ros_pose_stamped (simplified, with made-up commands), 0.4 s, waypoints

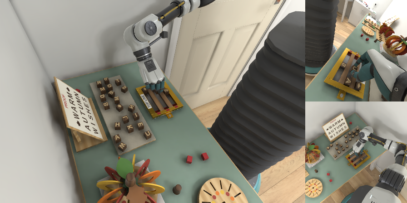R 290 -391 55, -16 9 -98, 34 94 3, 6, tips 15 32 124, 15 62 125, 7 45 63, -10 42 56, -22 42 51. Base. Camera 707 -90 597, -50 -38 -78, -68 73 8
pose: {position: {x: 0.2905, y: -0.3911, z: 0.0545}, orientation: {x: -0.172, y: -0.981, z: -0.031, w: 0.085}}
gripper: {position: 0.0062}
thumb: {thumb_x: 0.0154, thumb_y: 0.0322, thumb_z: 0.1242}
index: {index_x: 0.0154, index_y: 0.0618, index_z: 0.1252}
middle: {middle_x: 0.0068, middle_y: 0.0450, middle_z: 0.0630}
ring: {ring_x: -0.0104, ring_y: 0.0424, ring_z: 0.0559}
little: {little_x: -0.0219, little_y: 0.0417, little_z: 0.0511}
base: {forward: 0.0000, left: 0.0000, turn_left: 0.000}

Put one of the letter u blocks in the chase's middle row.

pose: {position: {x: 0.2905, y: -0.3911, z: 0.0425}, orientation: {x: -0.172, y: -0.981, z: -0.031, w: 0.085}}
gripper: {position: 0.0000}
thumb: {thumb_x: 0.0164, thumb_y: 0.0447, thumb_z: 0.1204}
index: {index_x: 0.0174, index_y: 0.0498, index_z: 0.1212}
middle: {middle_x: 0.0068, middle_y: 0.0445, middle_z: 0.0633}
ring: {ring_x: -0.0106, ring_y: 0.0426, ring_z: 0.0555}
little: {little_x: -0.0213, little_y: 0.0410, little_z: 0.0513}
base: {forward: -0.0001, left: -0.0002, turn_left: 0.001}
